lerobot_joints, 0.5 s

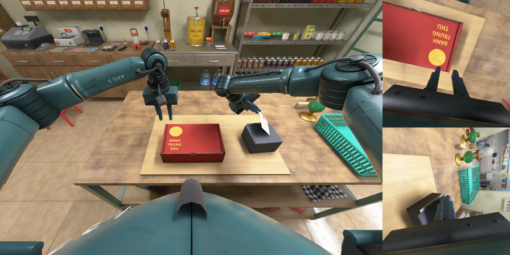R joints 98 18 -121 70 69 -105 44, 567 -288 151, 7 -81 -58, 7 -58 81, 0. L joints 85 27 -81 87 -94 96 -120, 504 103 168, 1 -2 -100, -2 100 -2, 28. Torso joints 405. Base. Head 0 46. Camera 110 0 514, 69 0 -72, 0 -100 0
{"right_j1.pos": 97.6, "right_j2.pos": 17.9, "right_j3.pos": -121.3, "right_j4.pos": 70.5, "right_j5.pos": 69.0, "right_j6.pos": -104.7, "right_j7.pos": 44.3, "right_grip.pos": 0, "left_j1.pos": 85.2, "left_j2.pos": 27.2, "left_j3.pos": -80.5, "left_j4.pos": 87.4, "left_j5.pos": -94.5, "left_j6.pos": 95.9, "left_j7.pos": -119.5, "left_grip.pos": 26, "t1.pos": 405.5, "forward.pos": 0.0, "left.pos": 0.0, "turn_left.pos": 0.0, "pan.pos": 0.1, "tilt.pos": 46.0}

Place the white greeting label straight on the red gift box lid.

{"right_j1.pos": 107.2, "right_j2.pos": 23.1, "right_j3.pos": -123.8, "right_j4.pos": 91.7, "right_j5.pos": 61.0, "right_j6.pos": -101.1, "right_j7.pos": 40.4, "right_grip.pos": 0, "left_j1.pos": 85.1, "left_j2.pos": 27.2, "left_j3.pos": -80.6, "left_j4.pos": 87.4, "left_j5.pos": -94.6, "left_j6.pos": 95.8, "left_j7.pos": -119.5, "left_grip.pos": 26, "t1.pos": 406.8, "forward.pos": 0.0, "left.pos": 0.0, "turn_left.pos": 0.0, "pan.pos": 0.1, "tilt.pos": 46.0}
